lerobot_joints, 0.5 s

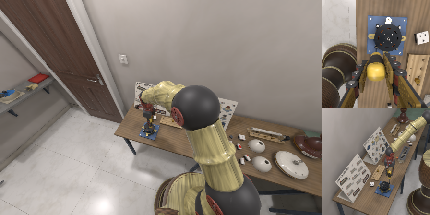R joints -34 13 29 90 0 48 131, 501 318 236, -1 0 -100, 99 -13 -1, 31. Torso joints 271. Base. Camera 53 201 958, 64 4 -77, 7 -100 0
{"j1.pos": -33.9, "j2.pos": 12.5, "j3.pos": 29.1, "j4.pos": 90.2, "j5.pos": 0.2, "j6.pos": 48.4, "j7.pos": 131.0, "grip.pos": 23, "t1.pos": 270.9, "forward.pos": 0.0, "left.pos": 0.0, "turn_left.pos": 0.0}

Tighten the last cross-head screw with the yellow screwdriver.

{"j1.pos": -34.1, "j2.pos": 12.2, "j3.pos": 29.0, "j4.pos": 90.2, "j5.pos": -0.1, "j6.pos": 48.7, "j7.pos": 157.0, "grip.pos": 16, "t1.pos": 270.9, "forward.pos": 0.1, "left.pos": -0.1, "turn_left.pos": 0.0}
